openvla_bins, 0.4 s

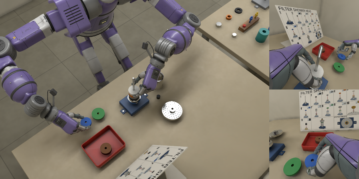R -214 142 1209, 54 9 84, 58 68 -45, 25, tips 15 18 124, 15 74 125, 7 44 67, -10 41 59. L 1 0 1212, -63 46 63, -8 -84 53, 28, tips 16 -16 125, 15 -76 125, 7 -44 67, -10 -41 59. Base. Camera 1142, -2 -54 -84

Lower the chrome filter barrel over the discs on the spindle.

172 77 93 128 109 99 28 128 128 128 128 128 128 128 128 128 128 128 128 134 124 123 128 128 128 92 128 132 128 128 124 128 128 128 130 128 129 130 128 128 128
